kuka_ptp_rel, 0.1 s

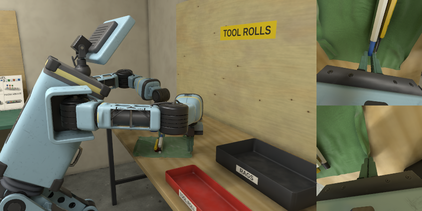R joints 120 36 -94 92 88 -85 -8, 560 -189 29, 1 0 -100, 89 -45 0, 2. L joints 128 14 -104 90 97 -78 -43, 509 19 37, 0 0 -100, -88 47 0, 11. Torso joints 342. Base. Camera 11 -1136 501, 37 90 -24, 92 -39 -2

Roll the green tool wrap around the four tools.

R: GRIP(0.8)
L: GRIP(7.4)
